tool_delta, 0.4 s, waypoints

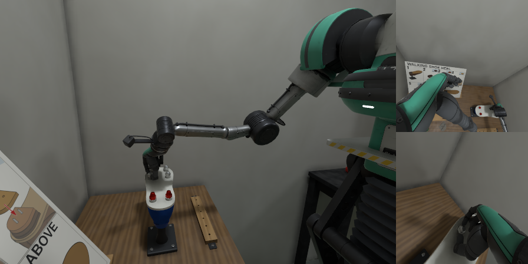R -160 325 626, 1 100 0, -53 1 85, 13, tips 17 27 107, 18 65 108, 6 44 65, -10 42 58, -22 41 52. L -37 -151 228, -13 68 72, 85 -29 43, 96, tips 15 12 123, 21 -106 124, 4 -106 125, -13 -107 122, -28 -104 102. Base. Camera 494, 1 24 97, 100 -2 0

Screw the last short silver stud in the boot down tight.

R501502500500500392501t500500499i499501500m500499509r500499506l501498505 L500500501500500500500 B500500500
